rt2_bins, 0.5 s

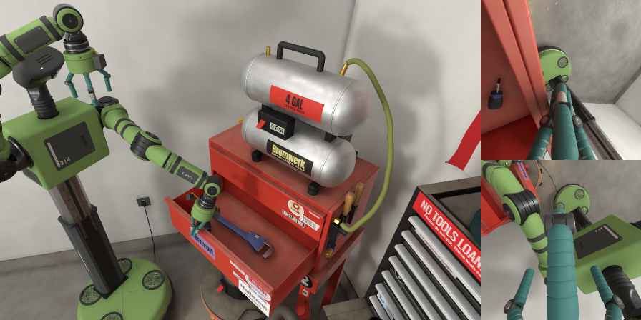R 281 53 704, 0 0 -100, 0 -100 0, 102. L 555 125 169, -20 -37 -90, 22 -92 33, 2. Camera 1130 -414 1113, -44 67 -60, 84 55 0

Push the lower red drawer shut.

0 128 128 128 128 128 128 0 141 188 124 186 97 123 254
